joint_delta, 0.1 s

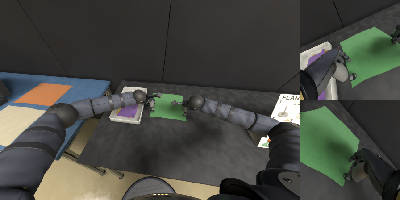R joints 47 60 -65 112 33 -75 67, 518 -307 17, -8 -6 -99, 97 -26 -6, 28, tips 15 17 124, 15 76 126, 6 43 74, -10 40 66, -21 39 60. L joints 74 12 -94 81 52 -50 73, 573 -103 37, -14 -29 -95, -96 26 7, 28, tips 15 -17 124, 15 -77 126, 6 -44 74, -10 -41 66, -21 -39 60. Torso joints 689. Base. Head -8 46. Camera 130 -11 581, 69 -10 -72, -14 -99 0

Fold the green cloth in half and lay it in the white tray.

R499499499498501499500499t500500500i500499499m500500499r500500500l500500500 L488495497488489509499501t500500500i500500500m500501500r500500500l500500500 B500500500
